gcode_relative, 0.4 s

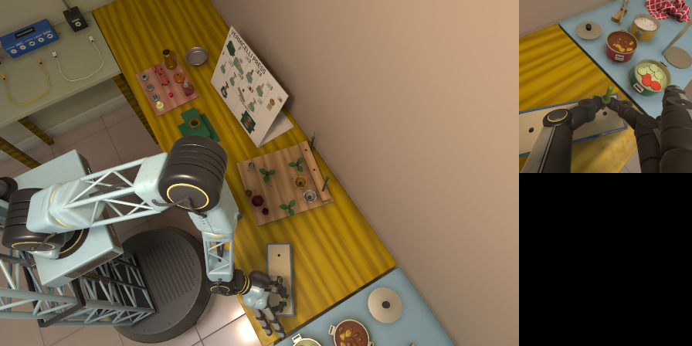R 522 -449 137, 48 -49 -73, -68 -73 5, 3, tips 0 -16 175, 30 106 171, 0 11 178, -30 106 171. Base. Camera 468 -498 1401, 16 36 -92, 87 -49 -4

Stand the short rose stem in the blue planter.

G91 G1 X-8.3 Y3.4 Z-4.6 A-0.4 B0.2 C0.0 S0.0
